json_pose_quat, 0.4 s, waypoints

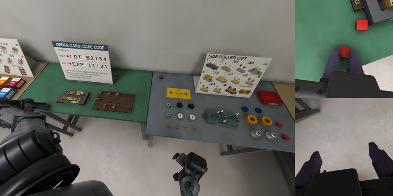R 350 -100 862, 0 0 -100, 0 -100 0, 94. L -20 867 881, 53 6 -85, 12 -99 0, 21. Base. Head 42 59. Camera 211 46 1606, 39 35 -85, 67 -74 0
{"right": {"position": [0.350, -0.100, 0.862], "rotation": [0.000, -1.000, 0.000, 0.000], "gripper": 0.094}, "left": {"position": [-0.020, 0.867, 0.881], "rotation": [0.015, -0.959, -0.061, -0.275], "gripper": 0.021}, "base": [0.000, 0.000, 0.000], "head": [0.734, 1.021]}

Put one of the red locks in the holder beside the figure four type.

{"left": {"position": [-0.019, 0.863, 0.927], "rotation": [0.002, -0.975, 0.000, -0.220], "gripper": 0.000}, "head": [0.731, 1.022]}
